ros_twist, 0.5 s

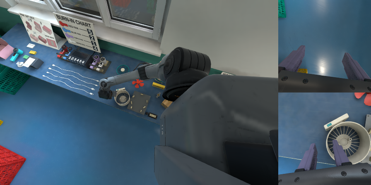R 424 -371 140, 1 -38 -93, -100 -1 0, 40. L 327 358 199, 13 -2 -99, -44 -90 -4, 94. Base. Head -86 69. Camera 164 -56 1014, 3 -36 -93, -100 -7 0

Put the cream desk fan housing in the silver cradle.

right_twist: {linear: {x: -0.001, y: 0.000, z: -0.029}, angular: {x: 0.00, y: 0.00, z: 0.00}}
right_gripper: {position: 0.040}
left_twist: {linear: {x: 0.000, y: 0.000, z: 0.000}, angular: {x: 0.00, y: 0.00, z: 0.00}}
left_gripper: {position: 0.094}
cmd_vel: {linear: {x: 0.000, y: 0.000}, angular: {z: 0.000}}
head: {pan: 0.00, tilt: 0.00}
